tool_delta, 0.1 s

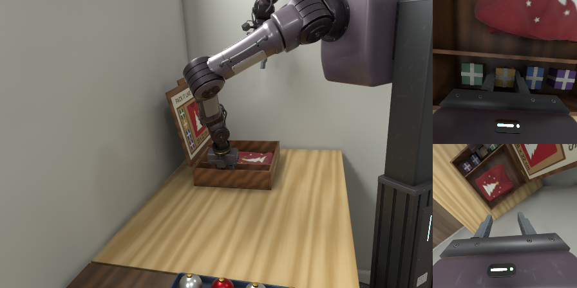R 151 183 1461, -17 98 4, -69 -15 71, 56. L -3 576 1249, 8 96 27, 96 0 -27, 38. Base. Camera 604, -3 33 94, 100 8 0

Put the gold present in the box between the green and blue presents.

R500500500 L499500503500500500497 B500500500
